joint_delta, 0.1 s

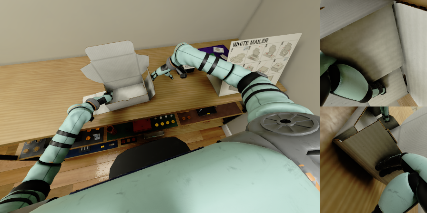R joints 46 52 -43 101 94 -71 -15, 496 -168 944, 19 -10 -98, 25 97 -5, 81, tips 13 -21 98, 18 93 102, 3 92 104. L joints 15 34 -26 102 57 -30 -81, 526 157 894, 90 1 -43, -1 100 0, 0, tips 13 -34 104, 18 -43 106, 6 -43 105. Torso joints 307. Base. Head -17 58. Camera 88 -22 1417, 44 -16 -88, -30 -95 2

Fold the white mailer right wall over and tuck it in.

R525475491493506490488500t500505502i500494503m500495501 L498500491488498534468500t506465478i498525486m498511494
